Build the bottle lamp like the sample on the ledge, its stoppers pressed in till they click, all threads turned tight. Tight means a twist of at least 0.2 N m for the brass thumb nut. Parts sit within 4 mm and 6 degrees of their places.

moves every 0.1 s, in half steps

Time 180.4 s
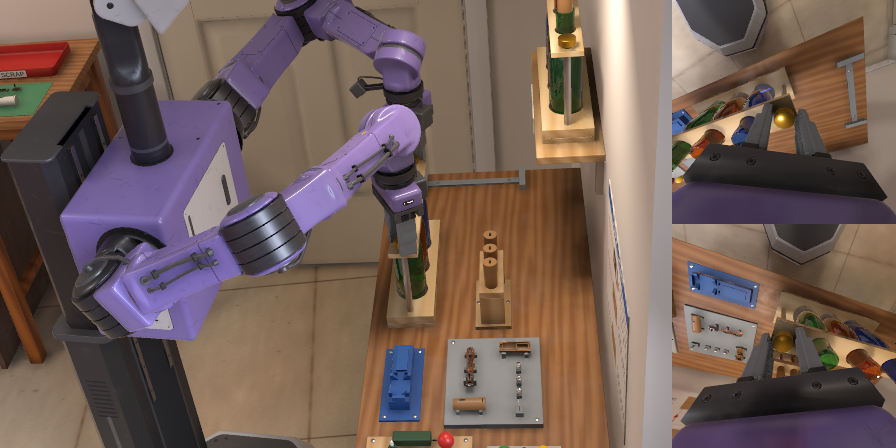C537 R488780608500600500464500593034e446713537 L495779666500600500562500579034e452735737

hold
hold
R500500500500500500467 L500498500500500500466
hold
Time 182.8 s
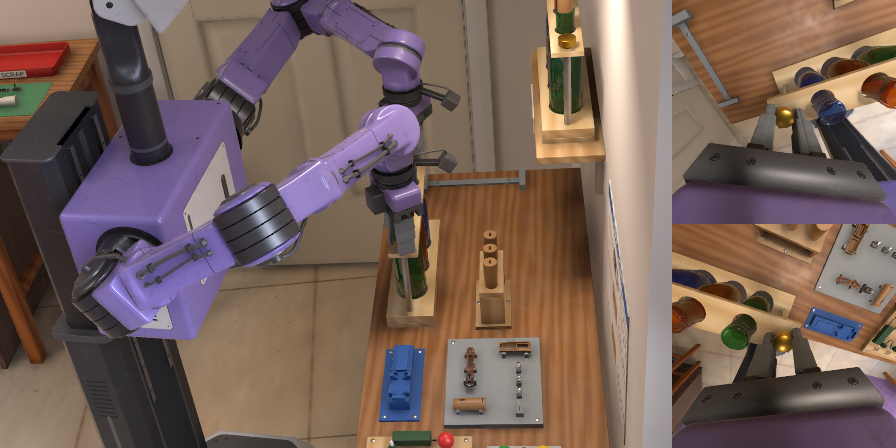C537 R488780608500600500528500404026e444709538 L495779667500600500433500426026e450731737

R502500500500638498500 L501500496500640500500
R502500500500638498500e495490505 L501500496500638500500
R502500500500640498500 L501500496500638500500
R502500500502640500500 L499500496500640500500
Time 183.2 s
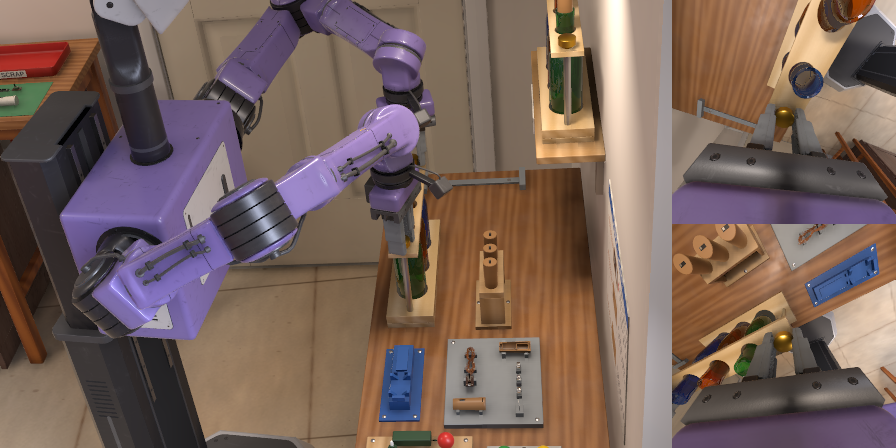C537 R488780608500600500449500414026e444708539 L495779667500600500400500499026e450730737

R502500500502640500500 L499500498500640502500e502504500
R502500500502638500500 L499500498500640502500
R502500500500638498500 L499500498500638502500
R502500500500640498500 L499500498500638502500
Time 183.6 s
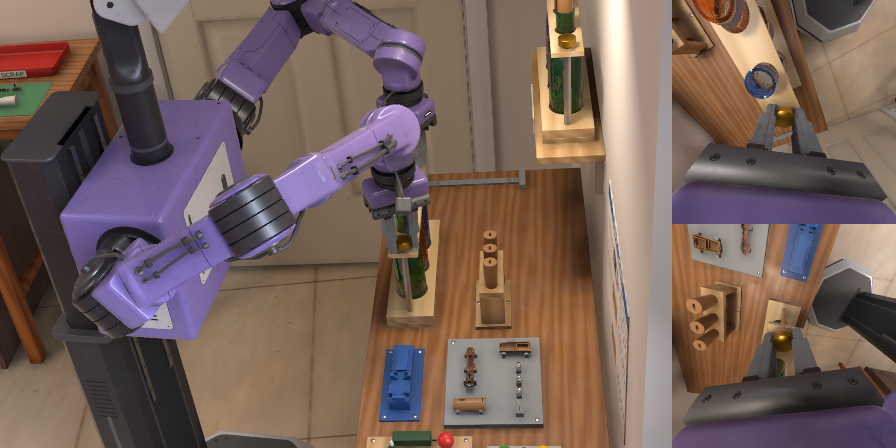C537 R488780608500600500402500480026e443707539 L495780667500600500432500573026e450731737

R502500500500640500500e491486510 L499500498500640502500
R502500500500640500500 L499500498500640502500
R500500500500614500500 L499500498500614500500
R500500500500570500500 L499500498500570500500
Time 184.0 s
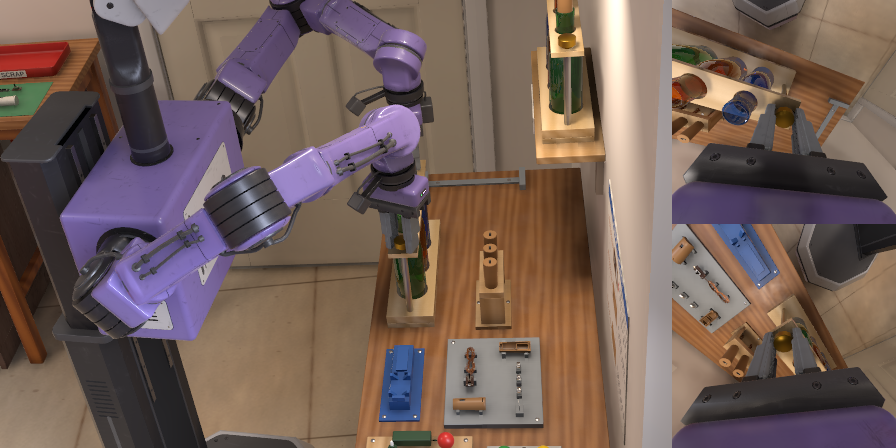C537 R488780608500600500418500557026e442705541 L495780666500600500505500600026e450730737

hold
hold
hold
R500500500
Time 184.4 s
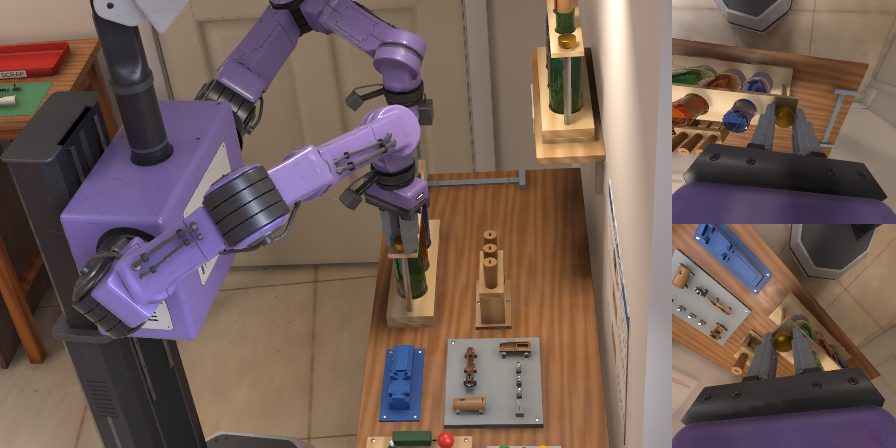C537 R488780608500600500426500567026e442704541 L495780666500600500518500598026e450730737

R500500500500500500510 L498500500500500500510
R500500500500500500508 L498500500500500500508
hold
hold
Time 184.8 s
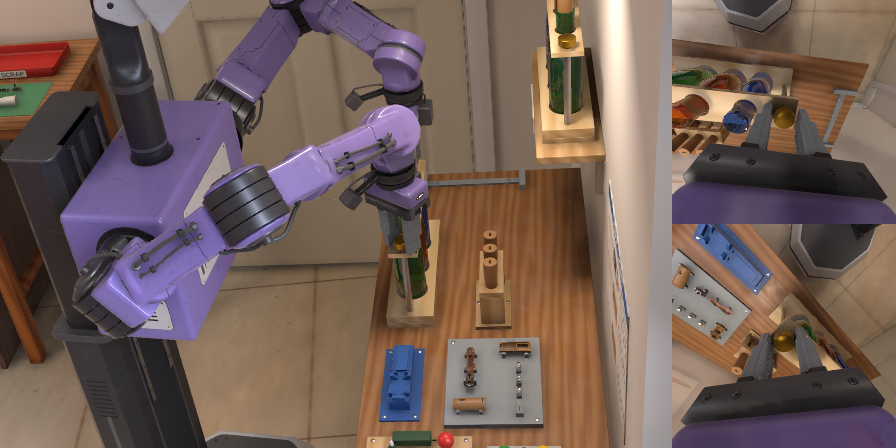C537 R488780608500600500426500567034e442704541 L495780666500600500519500598034e450730737

R500500500500492500500 L500500500500492500500
R500500500500452500500 L500500500500454500500
R500500500500408500500 L500500500500410500500
R500500500500378500500 L500500498500378500500
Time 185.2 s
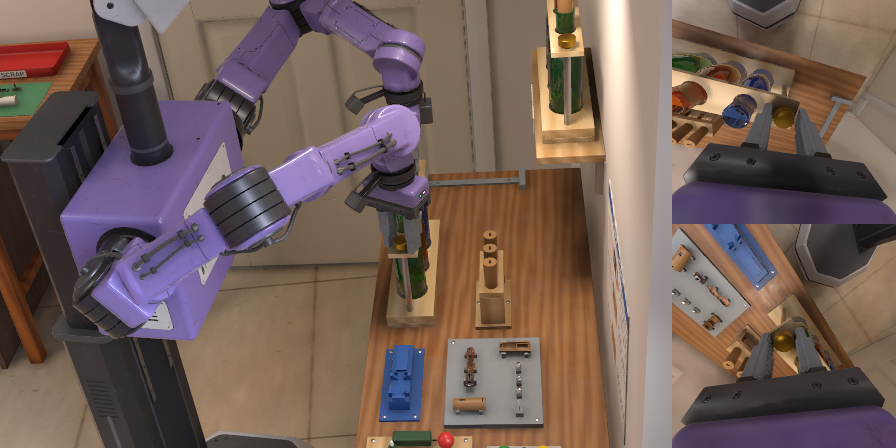C537 R488780608500600500412500548034e442705541 L495780666500600500496500600034e450730737

R500500500500366500500 L500500498500364500500
R500500500500362500500 L500498500500362500500
R500500500500360500500 L500498500500360500500
R498500500500360500500 L498500500500362500500
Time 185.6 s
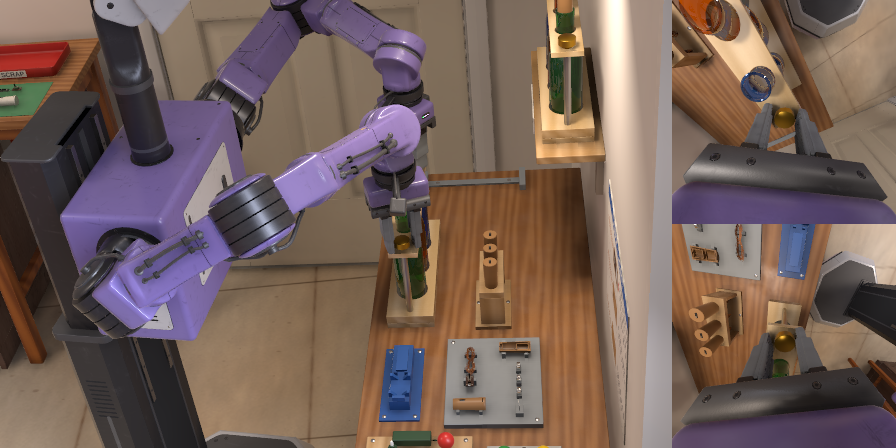C537 R488780608500600500405500470034e443707540 L495779666500600500425500566034e450731737

R498500500500360500500 L500500500500362500500
R500500500500362500500 L500500500500362500500
R500500498500362498500 L500500500500360500500
R500500498500362498500 L500500500500360500500
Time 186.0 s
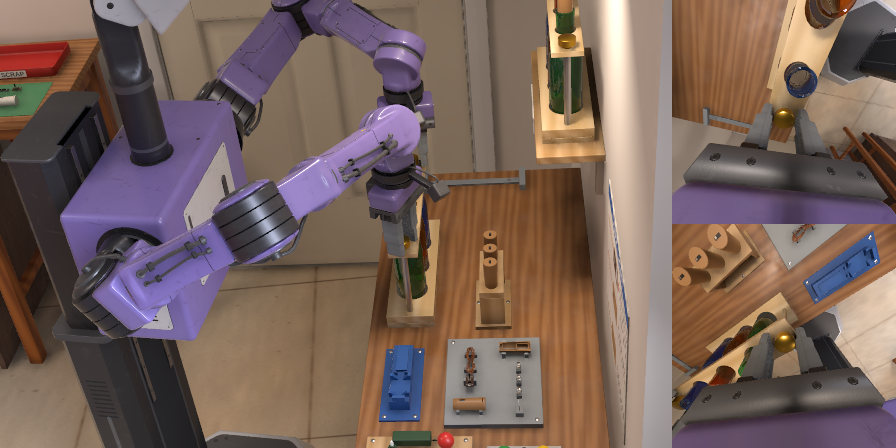C537 R488780608500600500458500409034e444709539 L495779666500600500401500489034e451732737

R500500500500360500500e500502498 L500500500500362500500
R500500500500360500500 L500500500500362500500
R500500500500360500500 L498500500500362500500
R500500500500362500500 L500500500500362500500
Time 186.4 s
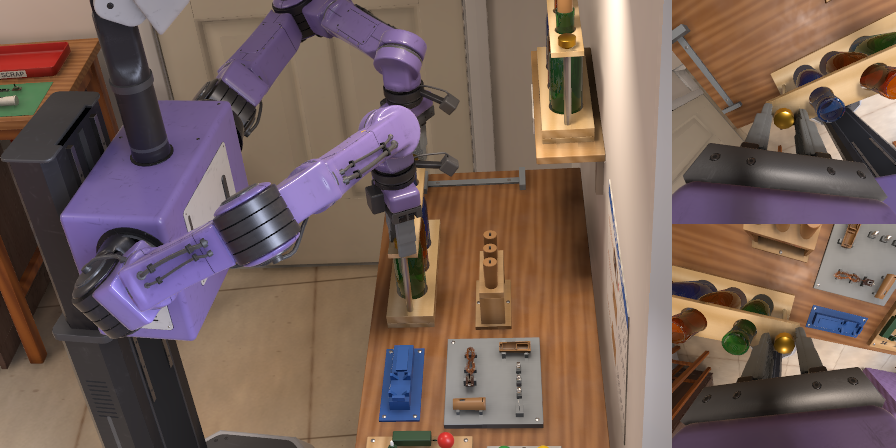C537 R488780608500600500539500408034e444710538 L495780666500600500441500419034e451733737

R500500500500362500500 L500500498500362500500
R500500500500362500500 L500500500500360500500
R500500500500360500500 L500498500500360500500
R500500500500360500500 L500500500500362500500
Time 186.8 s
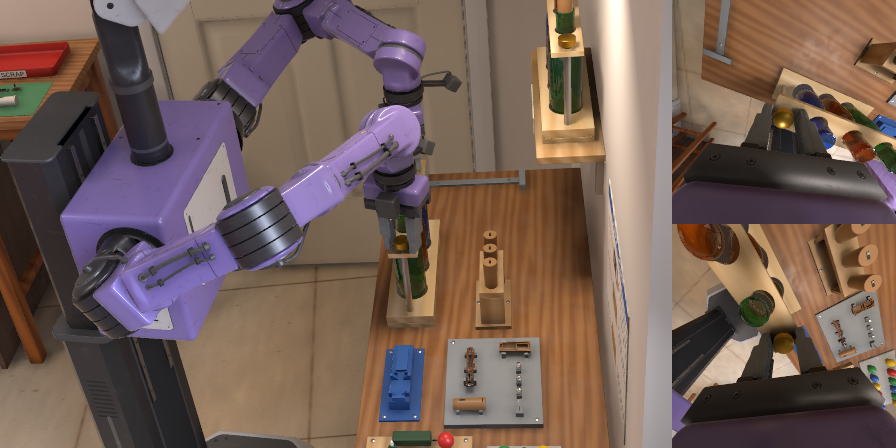C537 R488780608500600500594500466034e445711537 L495779666500600499520499402034e451734737

R500500500500360500500 L498500500502362500500
R498498500500362500500 L498500500502362500500
R498498500500362500500 L498500500500360500500
R498500500500360500500 L500500500500360500500
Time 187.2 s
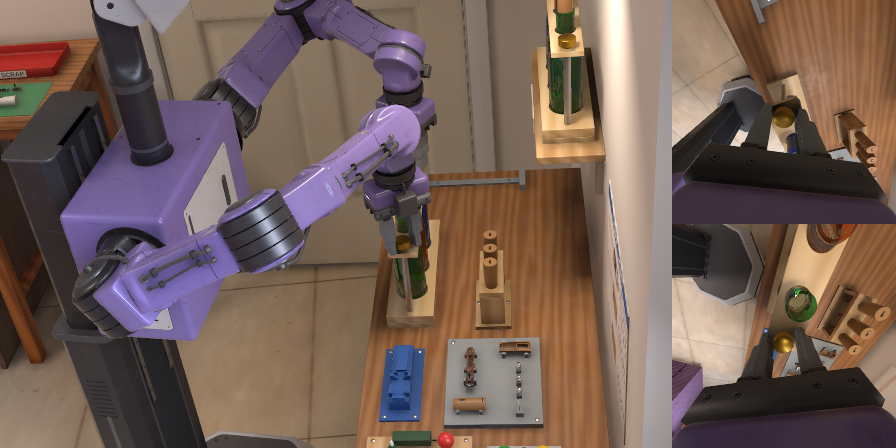C537 R488780608500600500589500547034e445712537 L495780666500600500585500448034e451734737

R500500500500360500500 L500500500500362500500
R500500500500360500500e500498502 L500500500500362500500
R500500500500362500500 L500500500500362500500
R500500500500362500500 L500498500500362500500
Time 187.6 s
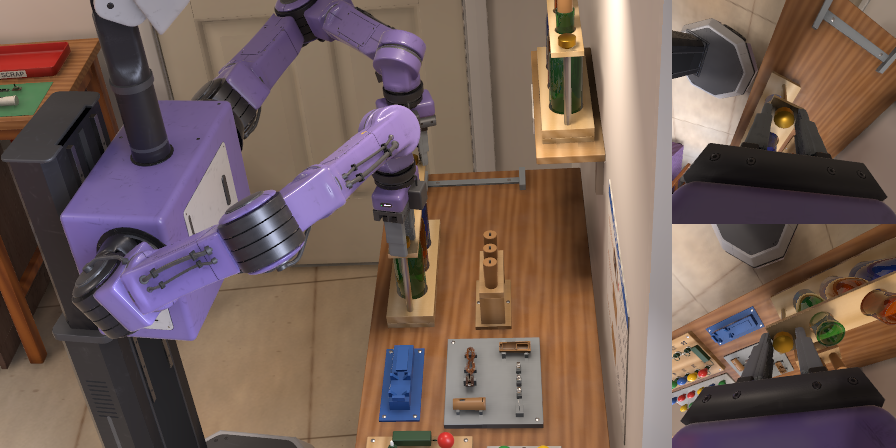C537 R488780608500600500525500597034e445712537 L495780666500600500596500528034e452735737

R500500500500368500500 L500500500500368500500
R500500500500406500500 L500500500500406502500
hold
L500500500500484500500
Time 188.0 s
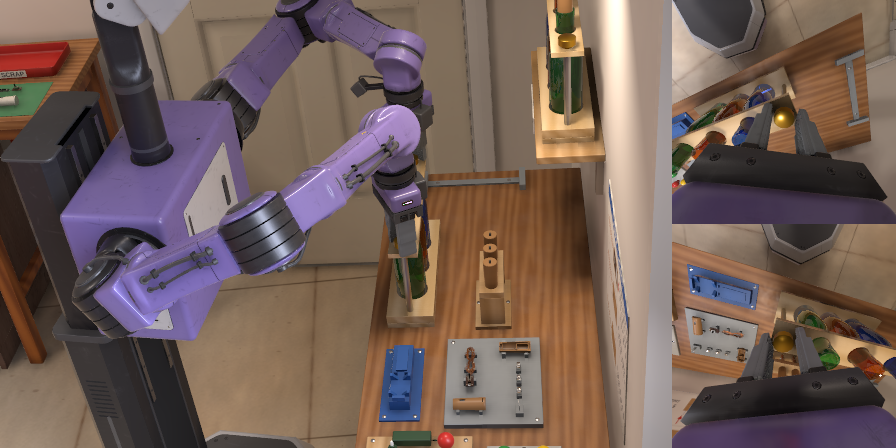C537 R488780608500600500465500594034e446712537 L495779666500600500563500578034e452736737

L498500500
hold
hold
R500500498500500500467 L500500500500500500466
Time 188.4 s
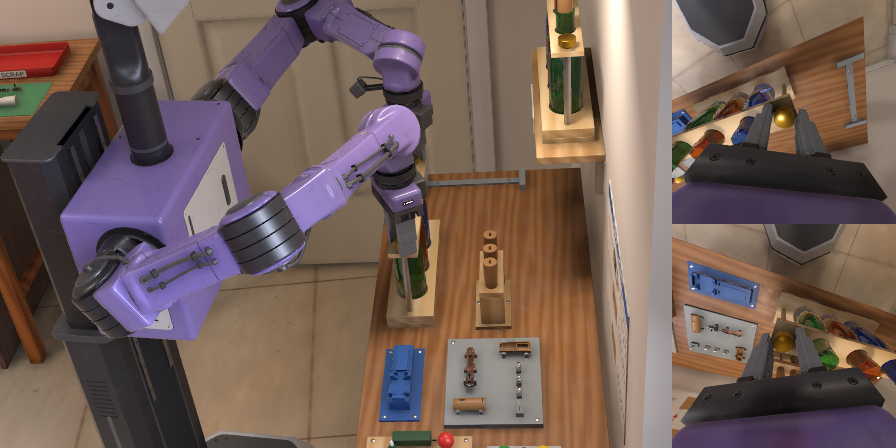C537 R488780608500600500464500593034e446712537 L495780666500600500562500579034e452736737

hold
hold
hold
R500500500500524500500 L500500498500526500500
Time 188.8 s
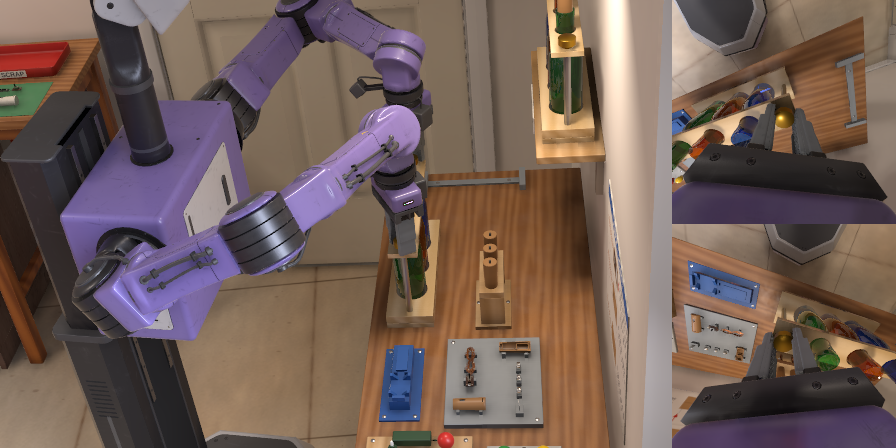C537 R488780608500600500464500593026e446712537 L495780666500600500562500579026e452736737

R500500500500568500500 L500500498500570500500
R500500500500608500500 L500500498500610500500
R500500500500630500500 L500500500500630500500
R500500502500638500500 L500500500500638500500
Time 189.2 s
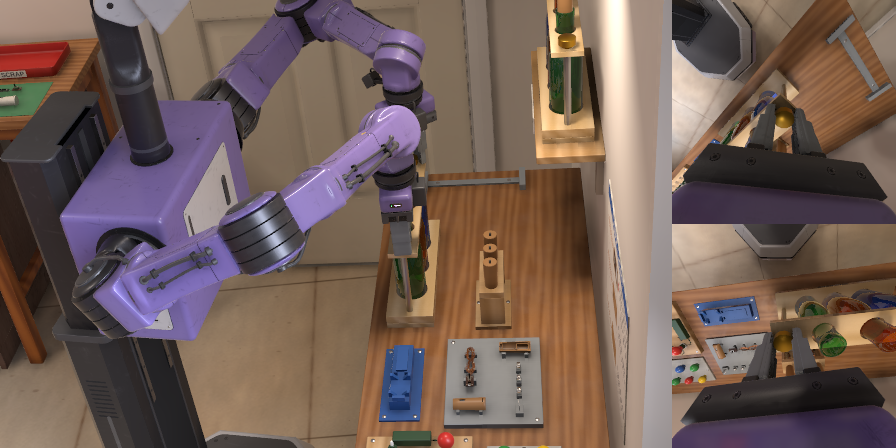C537 R488780608500600500515500599026e446712537 L495780666500600500593500537026e452735737

R500500502500640500500e497492503 L500500500500640500500
R500500502500640500500 L500500500500640500500
R500500502500638500500 L500500500500638500500
R501500504500638500500 L500500498500638500500
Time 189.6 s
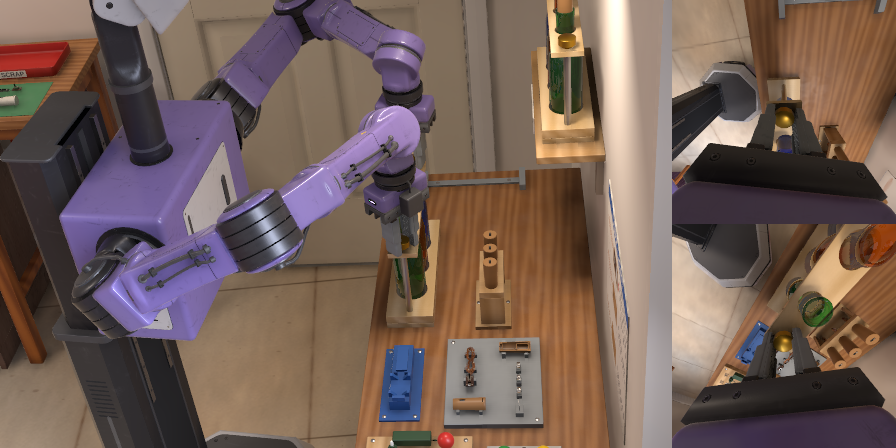C537 R488780607500600500583500555026e445711537 L495780666500600500590500457026e451734737

R501500504500638500500 L500500498500638500500
R501500504500640500500 L500500498500640500500
R501500504500640498500 L500500498500640500500
R501500504500640498500 L500500498500640500500
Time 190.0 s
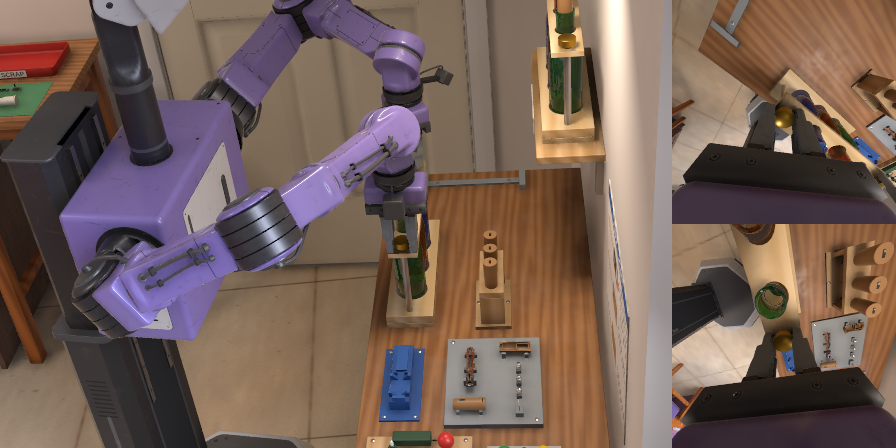C537 R488780607500600499597500476026e445711537 L495780666500600500529500404026e451733737

R503500505500638498500e497492505 L500500498500638500500
R503500505502638499500 L500500498500638500500
R503500503500638498500 L500500498500638500500
R503500503500638498500 L500500498500640500500
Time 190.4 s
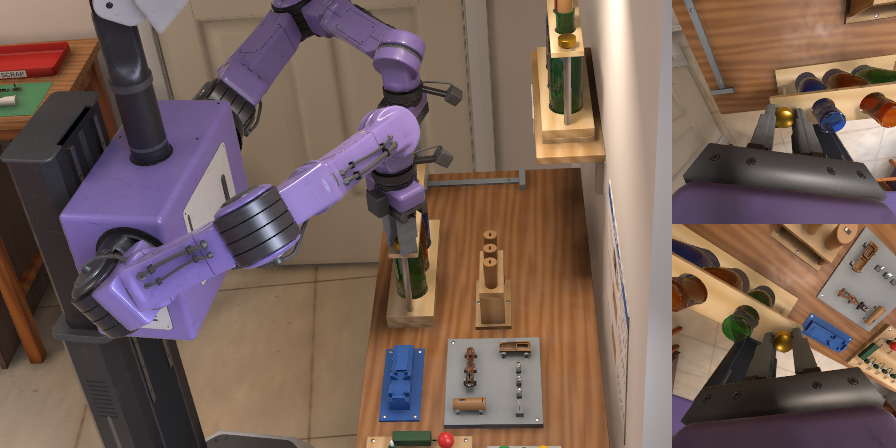C537 R488780608500600500548500412026e444710538 L495780666500600500450500413026e451732737

R503500503500640498500 L500500498500640500500
R503500503500640498500 L500500498500640500500
R503500503500640498500e494490507 L500500498500640500500
R501500502500638498500 L500500498500638500500
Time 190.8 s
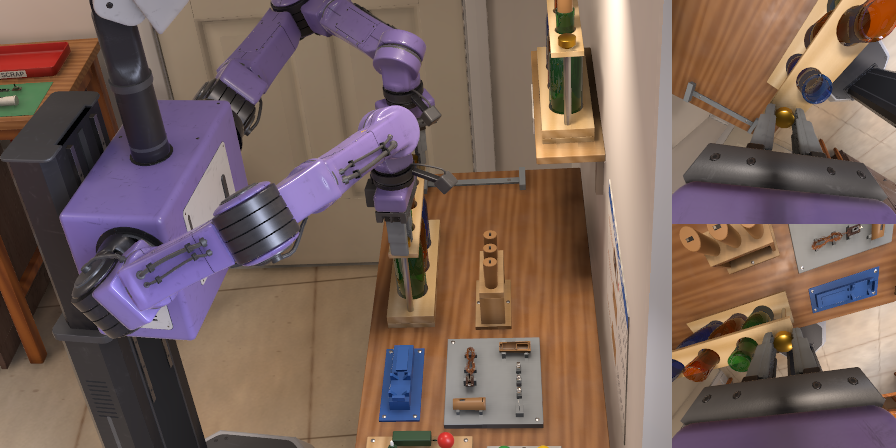C537 R488780608500600500467500406026e444709538 L495780666500600500402500479026e450731737

R502500500500638500500 L500500498500638500500
R502500500500638500500 L500500498500638500500
R502500500500640500500 L500500498500640500500
R502500500500640500500 L500500498500640500500
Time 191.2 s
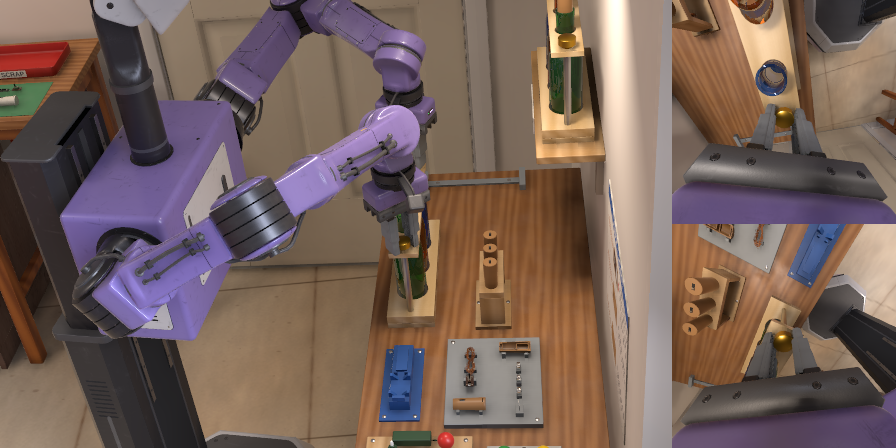C537 R488780608500600500408500460026e443708539 L495780666500600500418500558026e450730737

R500500500500640500500e492488506 L500500498500640500500
R500500500500638500500 L500500498500638500500
R500500500500638500500 L500500498500638500500
R500500500500614498500 L500500498500614500500
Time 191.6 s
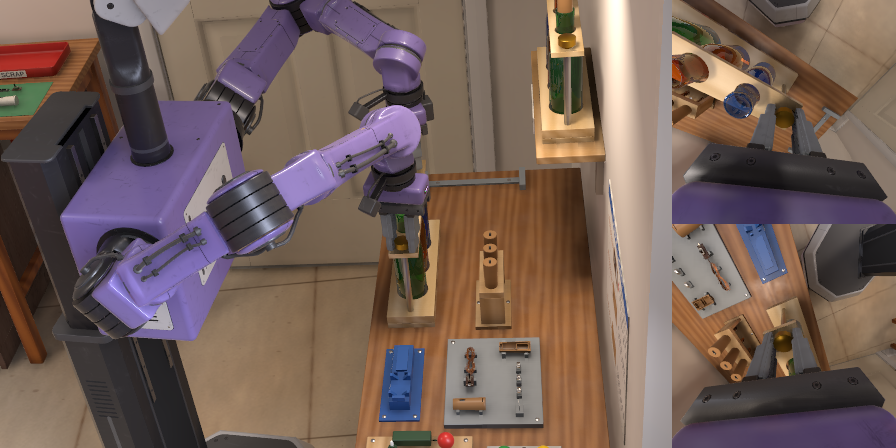C537 R489780608500600500409500541026e442706541 L495780666500600500487500599026e450730737

R498500500500572498500 L500500498500570500500
hold
L500500500500508500500
R500500500500500500500
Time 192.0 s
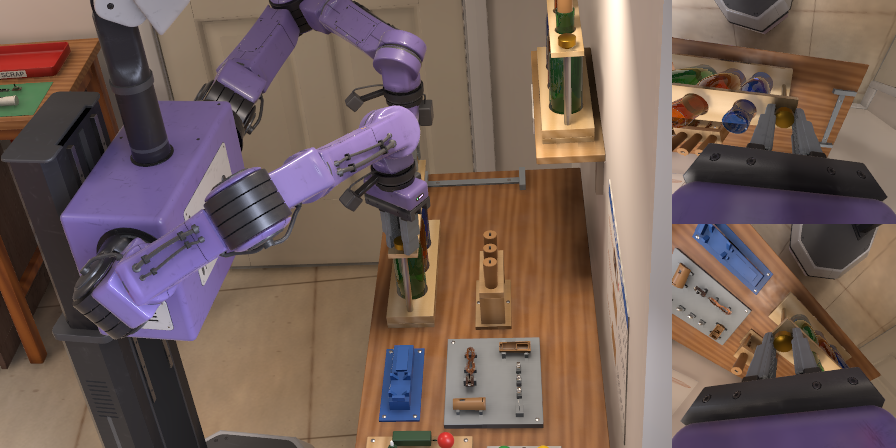C537 R488780608500600500426500567026e442705541 L495780666500600500518500598026e450729737

hold
hold
R500500500500500500510 L500500500500500500510
R500500500500500500508 L500500500500500500508
hold
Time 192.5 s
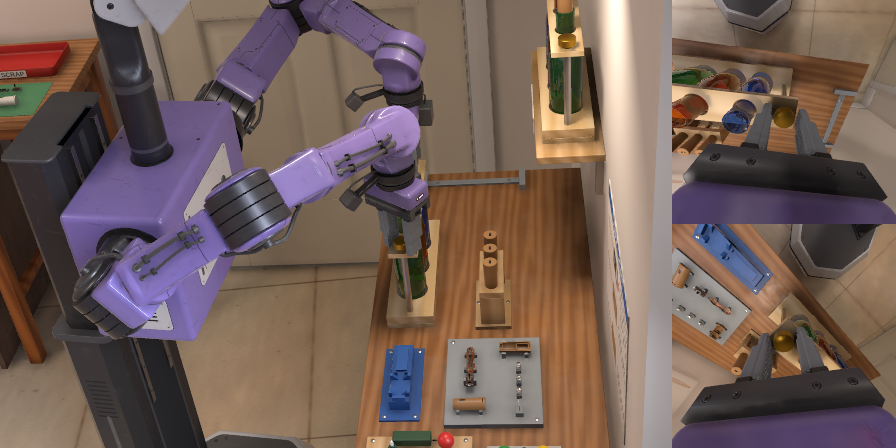C537 R488780608500600500426500567034e442705541 L495780666500600500518500598034e450729737

hold
R498500500500492500500 L498500500500492500500
R498500500500454500500 L498500500500454500500
R500500500500410500500 L500500500500410500500
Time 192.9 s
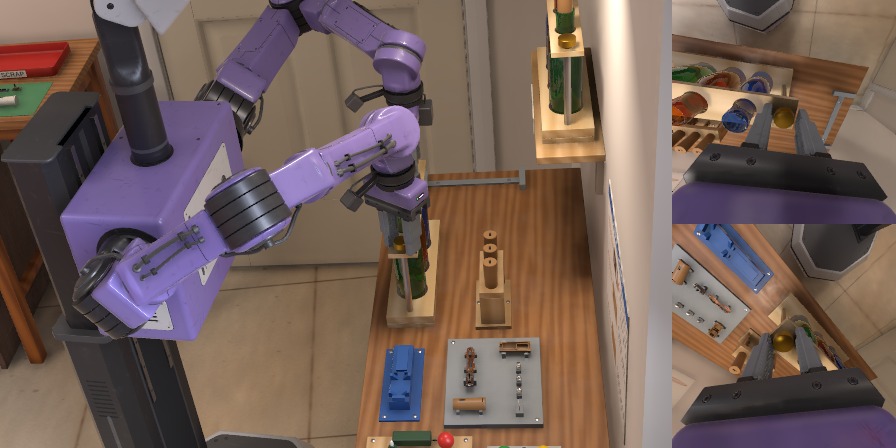C537 R488780608500600500421500561034e442705541 L495780666500600500511500599034e450729737

R500500500500378500500 L500498498500378500500
R500500500500364500500 L500498498500366500500
R500498500500362500500 L500500500500362500500
R500500500500360500500 L500500500500362500500
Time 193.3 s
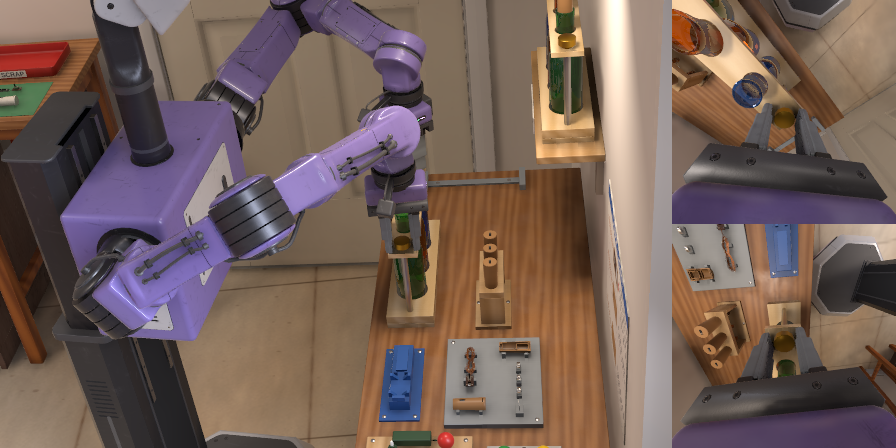C537 R488780608500600500401500490034e443707539 L495780666500600500440500580034e450730737

R500500500500360500500 L500500500500362500500
R500500500500360500500e501502496 L500500500500362500500
R500500498500362498500 L500500500500362500500
R500500498500362498500 L500500500500362500500
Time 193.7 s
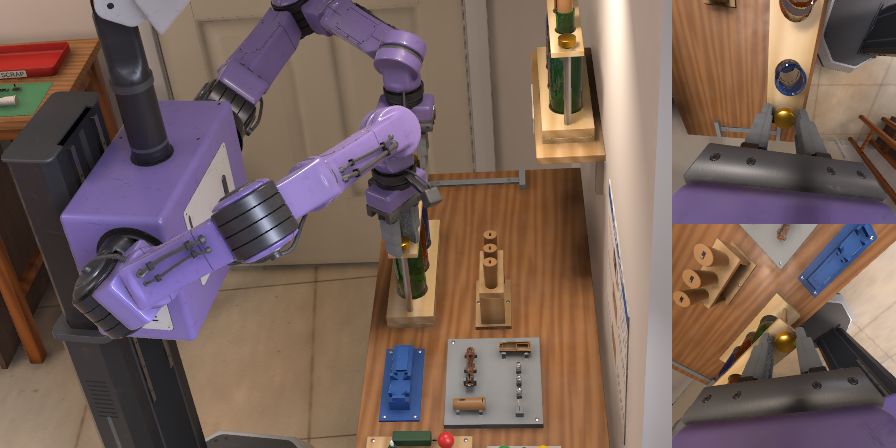C537 R488780608500600500440500420034e444708539 L495780666500600500400500510034e451731737

R500500500500360500500 L500500500500362500500
R500500500500360500500 L500500500500360500500
R500500500500360500500 L500500500500360500500
R500498500500362498500 L500500500500362500500
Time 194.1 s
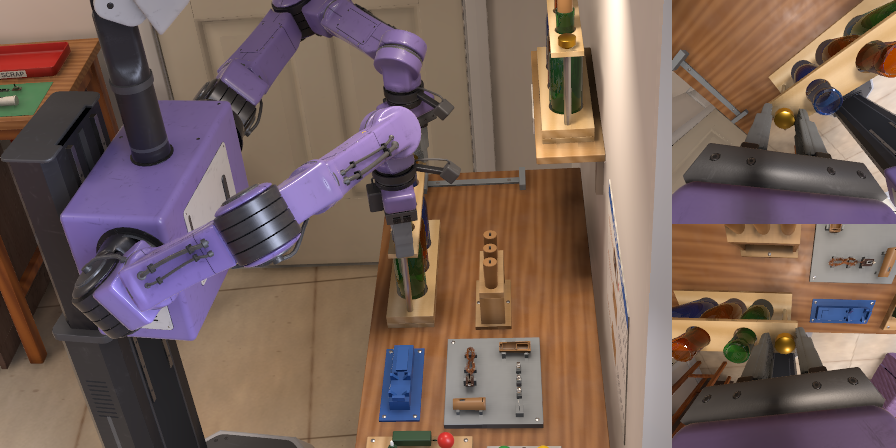C537 R489780608500600500519500402034e444710538 L495780666500600500426500433034e451732737

R498498500500362498500 L498498500500362500500
R498500500500360500500 L498498500502362500500
R500500500498360500500 L498500500502362500500
R500500500498360500500 L500500498502362500500
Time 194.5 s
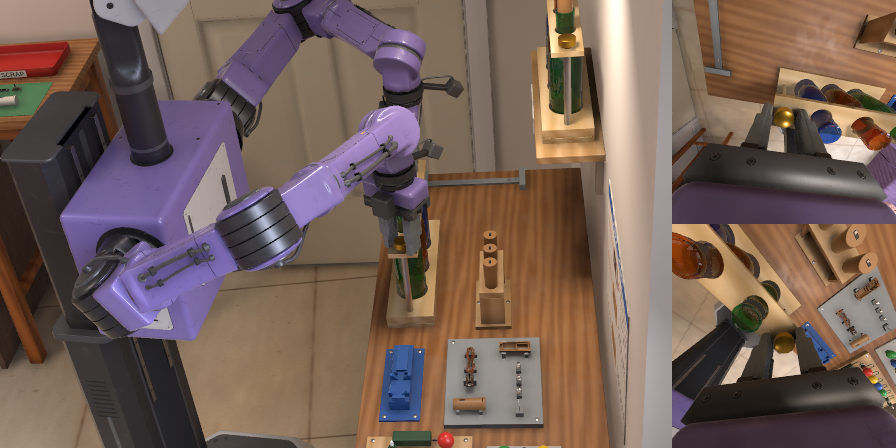C537 R488780608500600500586500448034e445711537 L495780666500600500499500400034e451733737

R500500500500362500500 L500500500500362500500
R500500500500362500500 L500500500500360500500
R500500500500360500500 L500500500500360500500
R500500500500360500500 L500500500500362500500
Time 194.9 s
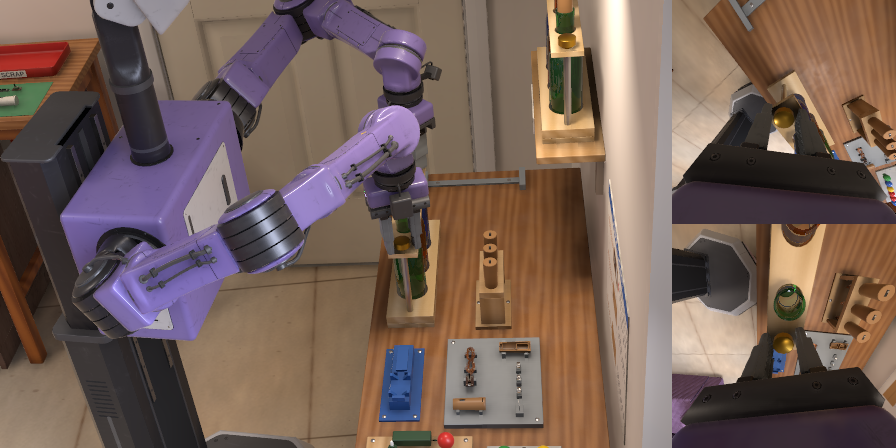C537 R488780608500600500596500528034e445712537 L495780666500600500573500431034e451734737

R500500500500360500500e500498502 L500500500500362500500
R500500500500362500500 L500500500500362500500
R500500500500362500500 L500500500502362500500
R500500500500360500500 L500500500502362500500
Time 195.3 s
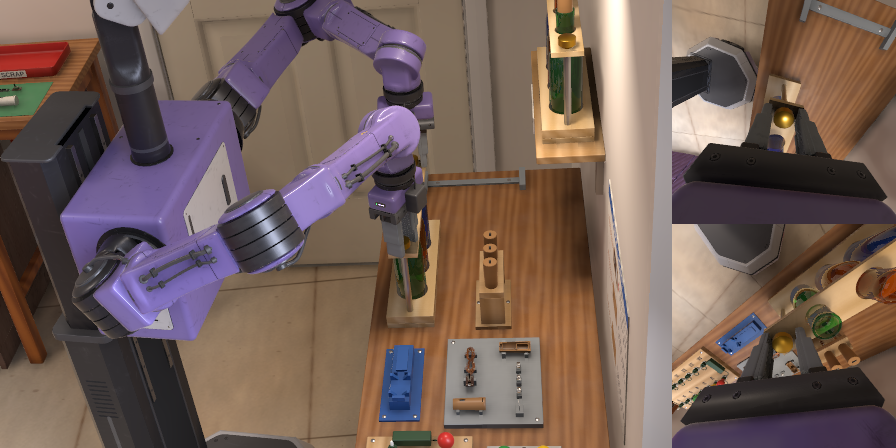C537 R488780608500600500544500590034e445712537 L495780666500600500600500507034e451735737

R500500498500360500500 L500500500500362500500
R500500498500368500500 L500500498500368500500
R498500500498408500500 L500498500500406500500
R498500500500452500500 L498500500
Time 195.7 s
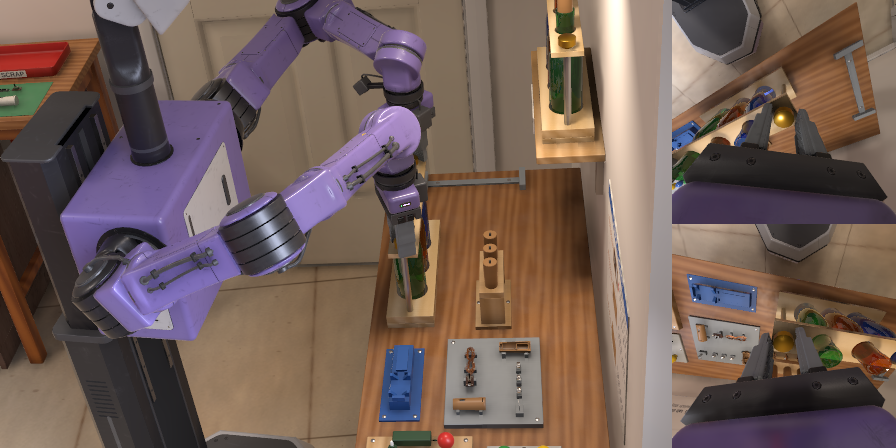C537 R489780608500600500470500595034e446712537 L495780666500600500568500573034e452735737

R500500500500484500500 L498500500500484500500
R500500500
hold
hold
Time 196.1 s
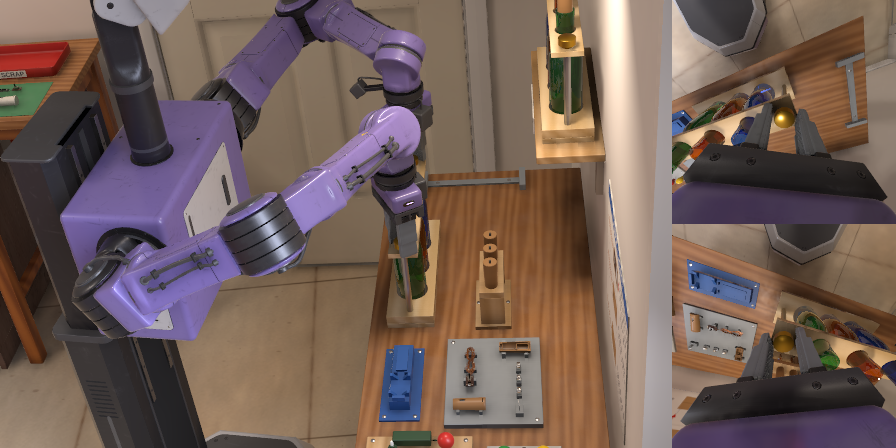C537 R488780608500600500463500593034e446713537 L495780666500600500562500578034e452735737

R500498500500500500467 L500500500500500500466
hold
hold
hold
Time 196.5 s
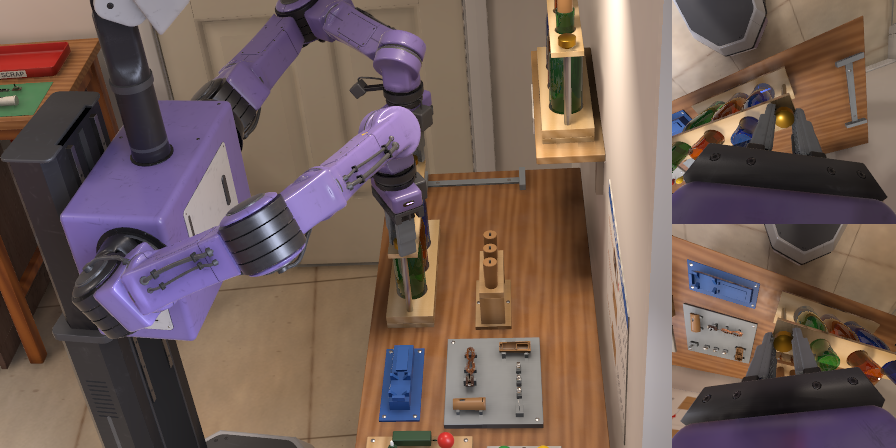C537 R488780608500600500463500593026e446713537 L495780666500600500562500578026e452735737

R500498500500524500500 L500500500500524500500
R500498500500564500500 L500500500500564500500
R500498500500602500500 L500500500500600500500
R500498502500620500500 L500500500500620500500
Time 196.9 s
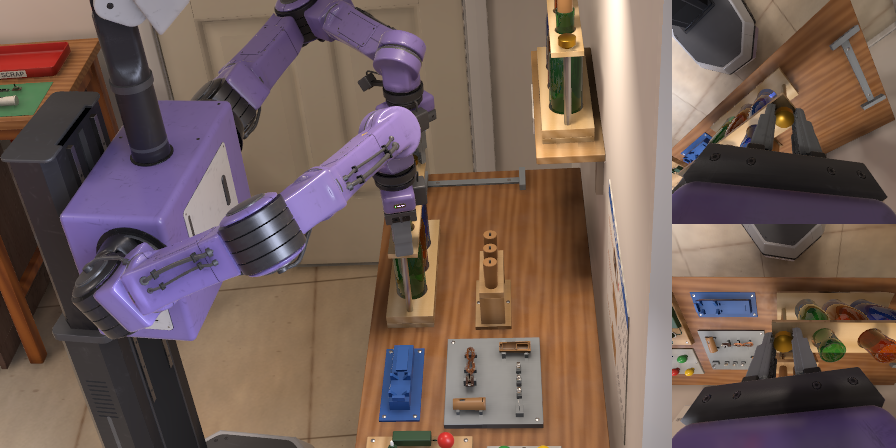C537 R488780608500600500502500600026e446713537 L495780666500600500587500549026e452735737

R500498502500626500500 L500500500500626500500
R500498502500628500500e497492503 L500500500500628500500
R500498502500630500500 L500500500500628500500
R500498502500630500500 L500500500500628500500
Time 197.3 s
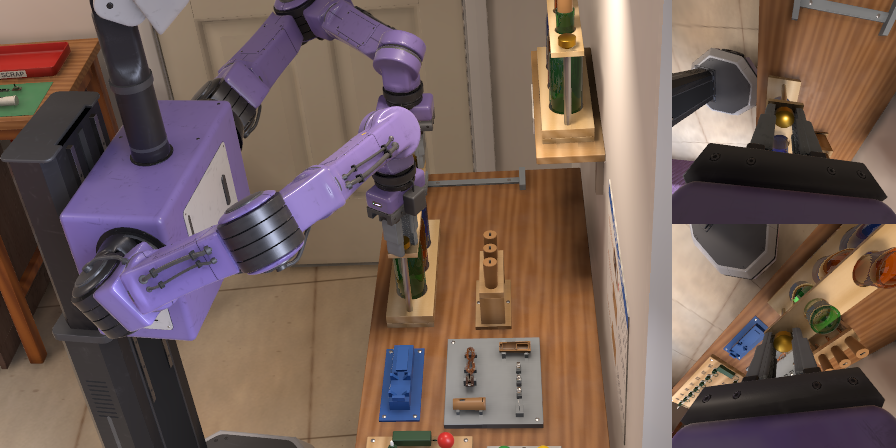C537 R488780608500600500571500571026e445712537 L495780666500600500597500475026e451734737

R500498502500630500500 L500500500500628500500
R500498502500628500500 L500500500500630500500
R501498504500628500500 L500500500500630500500
R501498504500628500500 L500500500500628500500
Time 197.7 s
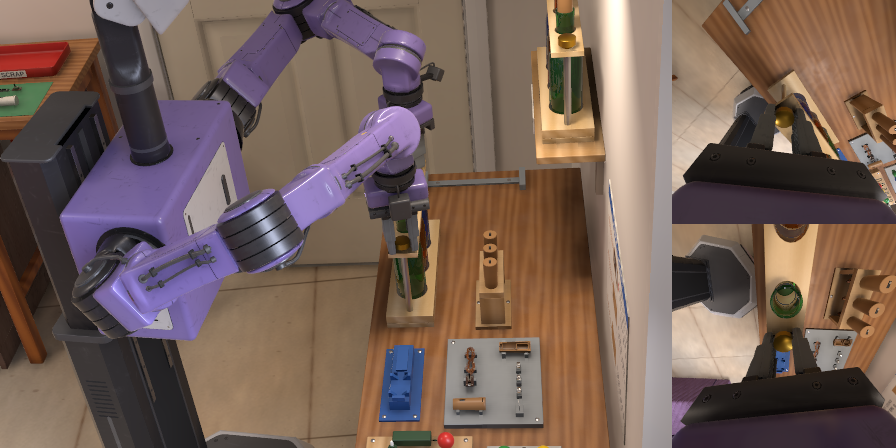C537 R488780608500600500600500502026e445711537 L495780666500600500553500415026e451733737

R501500504500630498500e497492505 L500500498500628500500
R501500502500630498500 L500500498500630500500
R501500502500630498500 L500500500498630500500
R502498500500630500500 L499500498500630502500
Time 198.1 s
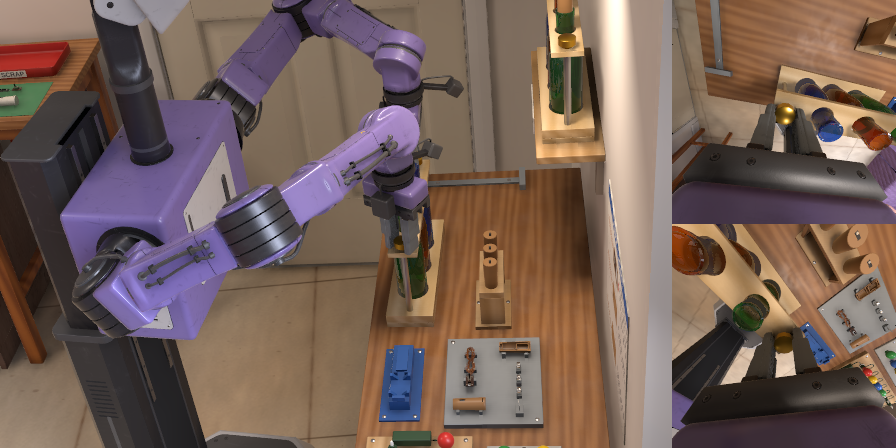C537 R488780608500600500574500432027e445710538 L495780667500600500480500402027e451732737

R502498499500610500500 L499500498500608502500
R500498498500568500500 L499500498500568500500
hold
hold
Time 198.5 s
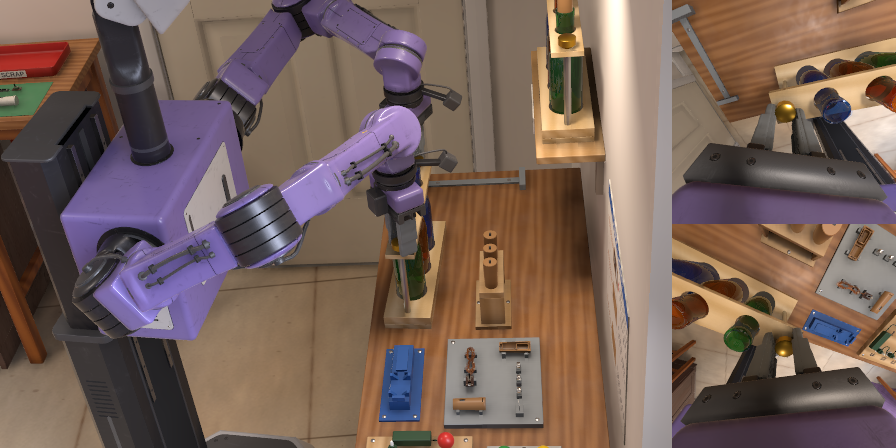C537 R489780608500600500543500410026e445710538 L496780667500600500445500417026e451732737

hold
hold
R500498500500530498500 L497498497500532502500
R500498500500554498500 L497498497500556502500
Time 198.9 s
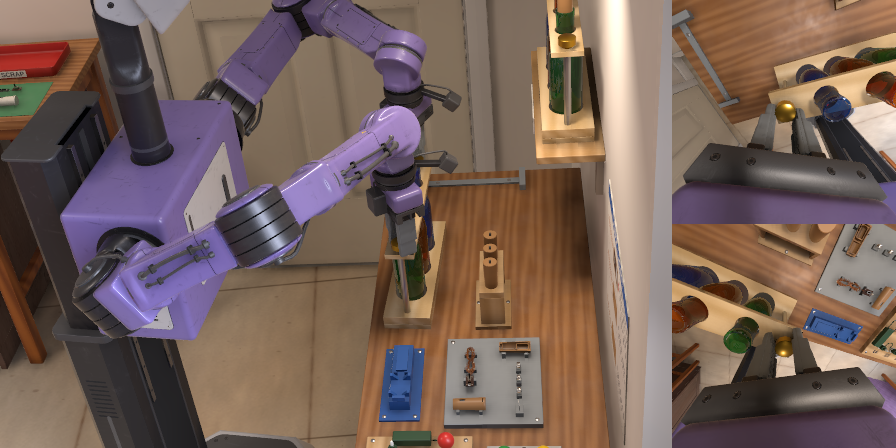C537 R488780608500600500535500406026e445710538 L496780667500600500438500421026e451732737

R500498500500552500500 L497498495500554502500
R500498502502532500500
hold
hold
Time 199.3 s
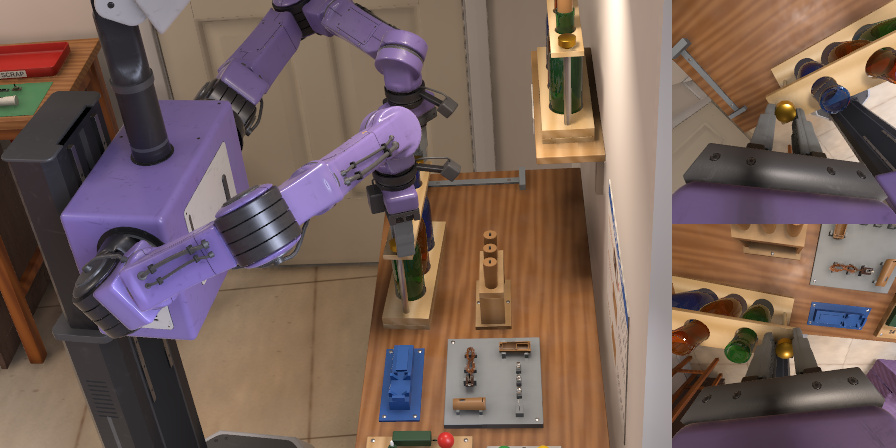C537 R489780607500600500517500401026e444710538 L496780667500600501425500434026e451731737

hold
R497500503500500500510 L495500495498502500510
R497500503500500500508 L495500495498502500508
hold
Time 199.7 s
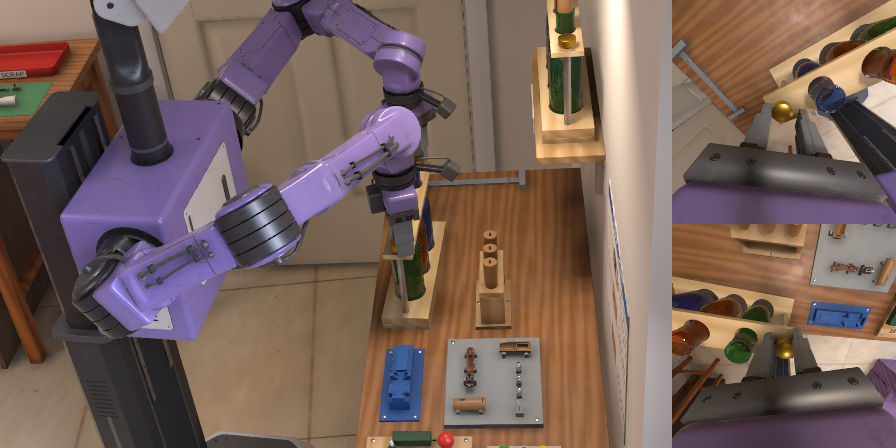C537 R489780607500600500516500401026e445710538 L495780666500600500424501435035e451731737

hold
hold
hold
R500498500 L498498500
